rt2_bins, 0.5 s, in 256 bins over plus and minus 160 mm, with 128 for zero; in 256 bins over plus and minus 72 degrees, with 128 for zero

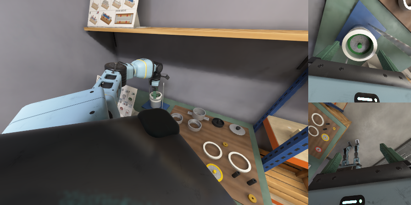R 431 -259 483, 0 -1 -100, 0 -100 1, 110. L 403 699 149, 0 0 -100, -57 -82 0, 110. Base. Head 64 38. Camera 85 78 598, 34 71 -62, 90 -44 0

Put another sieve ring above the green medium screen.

0 128 128 128 128 128 128 0 102 87 172 128 128 128 10 128 128 128 128 128
